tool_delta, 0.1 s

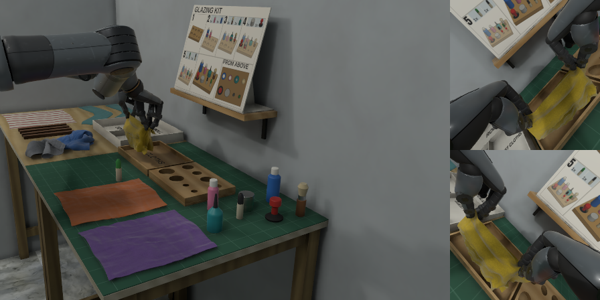R -237 372 1341, 4 100 3, 69 -5 72, 0, tips 14 38 124, 24 51 125, 6 51 125, -14 43 56. L -324 372 1477, 4 100 2, -93 5 -37, 0, tips 15 -36 124, 24 -52 125, 6 -51 126, -14 -43 56. Base. Camera 531, 1 32 95, 100 -5 0

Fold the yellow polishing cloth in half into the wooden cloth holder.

R502493493500500499500t508540478i498478489m500482488r500499501 L500509494500500500500t507458477i498522489m500522485r500501500
